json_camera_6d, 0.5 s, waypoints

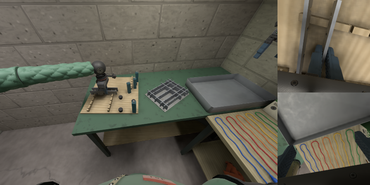R 694 -198 507, 0 72 69, 100 -2 2, 110. L -254 -6 743, 0 72 69, 0 69 -72, 8. Base. Head -2 43. Camera 561, 0 -72 -69
{"right": {"position": [0.694, -0.198, 0.507], "rotation": [-0.031, -0.692, 0.721, 1.000, -0.022, 0.022], "gripper": 0.110}, "left": {"position": [-0.254, -0.006, 0.743], "rotation": [1.000, 0.001, -0.002, -0.002, 0.690, -0.724], "gripper": 0.008}, "base": [0.000, 0.000, 0.000], "head": [-0.031, 0.759]}

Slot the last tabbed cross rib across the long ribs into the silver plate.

{"right": {"position": [0.694, -0.198, 0.508], "rotation": [-0.031, -0.692, 0.721, 1.000, -0.022, 0.021], "gripper": 0.110}, "left": {"position": [-0.254, -0.024, 0.726], "rotation": [1.000, 0.000, -0.003, -0.002, 0.691, -0.723], "gripper": 0.000}, "base": [0.000, 0.000, 0.000], "head": [-0.031, 0.759]}
